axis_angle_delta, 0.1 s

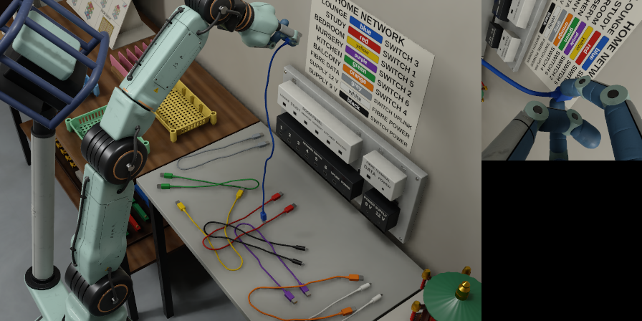R 500 25 650, 78 -1 -63, 63 0 78, 20, tips 0 28 102, 11 0 143, -13 1 144. Base. Camera -269 -919 1465, 40 59 -70, 83 -56 1

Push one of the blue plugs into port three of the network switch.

position: 0.0 0.0 0.0; gripper: 1.8; thumb: 0.0 0.0 0.0; index: -2.3 -0.3 -1.4; middle: 2.3 -0.5 -1.4
base: 0.0 0.0 0.0
